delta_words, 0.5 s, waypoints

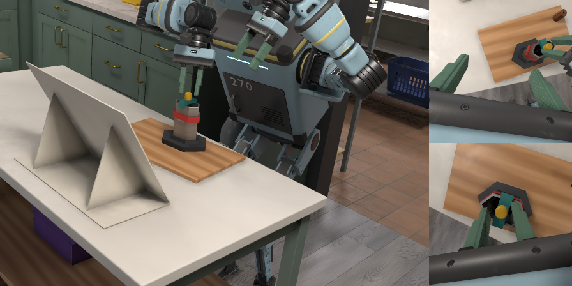R -20 469 1459, -5 93 -37, -99 0 13, 32. L 118 340 1367, -46 87 -19, -38 0 93, 90. Camera 640, 4 39 92, 99 -11 0

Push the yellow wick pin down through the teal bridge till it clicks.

R left 17 up 81 away 52 tipaway 0 open 40 L right 0
